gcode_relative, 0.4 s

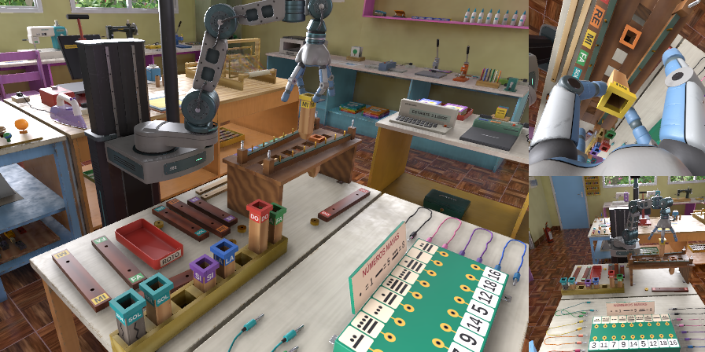R 462 325 368, 0 0 -100, 96 -27 0, 44, tips 0 -33 157, 98 0 156, 0 31 157, -99 0 156. Base. Camera 1121 -672 642, -58 69 -44, 75 66 5

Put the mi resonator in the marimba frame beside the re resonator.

G91 G1 X-13.9 Y40.1 Z-15.3 A-0.3 B0.1 C0.3 S29.4
